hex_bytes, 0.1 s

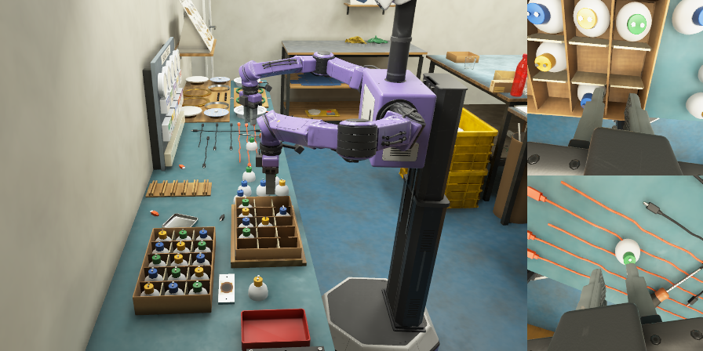R -51 636 1823, 0 100 0, -67 0 74, 27. L 28 664 1265, 1 100 0, 4 0 100, 27. Base. Camera 778, 0 44 90, 100 -1 0

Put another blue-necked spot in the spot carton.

800800800800800800B738DD8CB803800800800B70800800800
